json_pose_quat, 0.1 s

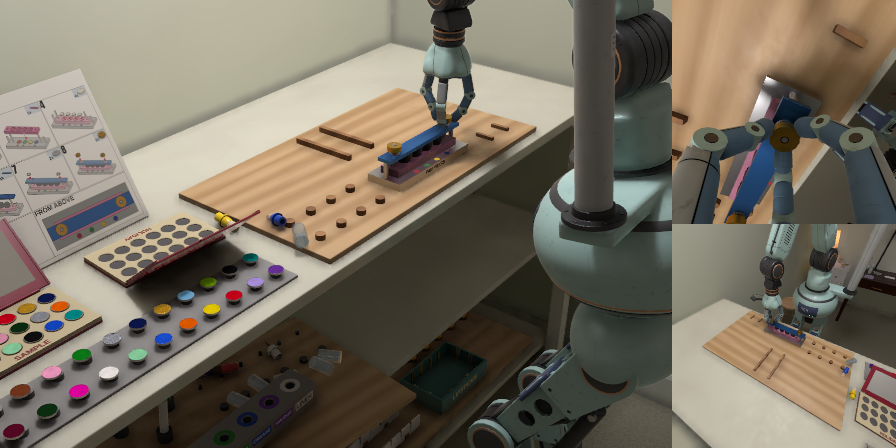R 357 -101 88, 0 0 -100, -99 10 0, 22, tips 0 -18 147, 17 9 146, -17 9 146. Base. Camera -527 1275 779, 56 -66 -50, -77 -64 -1
{"arm": {"position": [0.357, -0.101, 0.088], "rotation": [0.002, -0.671, 0.742, 0.000], "gripper": 0.022, "thumb": [0.000, -0.018, 0.147], "index": [0.017, 0.009, 0.146], "middle": [-0.017, 0.009, 0.146]}, "base": [0.000, 0.000, 0.000]}

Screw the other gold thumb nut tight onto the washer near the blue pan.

{"arm": {"position": [0.357, -0.101, 0.089], "rotation": [0.002, -0.694, 0.720, 0.000], "gripper": 0.024, "thumb": [0.000, -0.020, 0.147], "index": [0.019, 0.011, 0.146], "middle": [-0.019, 0.010, 0.146]}}
